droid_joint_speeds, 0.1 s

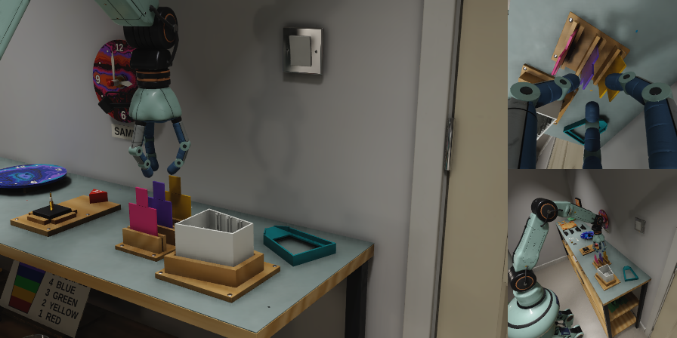R joints -4 27 89 -1 56 15, 525 41 150, 0 0 -100, 99 -17 0, 34, tips 0 -25 147, 22 13 147, -22 12 146. Torso joints 277. Base. Camera -447 -603 472, 87 40 -27, 42 -91 -1

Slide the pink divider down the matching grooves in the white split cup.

[0.04, 0.08, 0.14, 0.00, -0.22, -0.04, 0.83, 0.000, 0.014, -0.003, -0.010, -0.011, -0.005, 0.000, 0.000, 0.000, 0.000, 0.000, 0.000, 0.00]
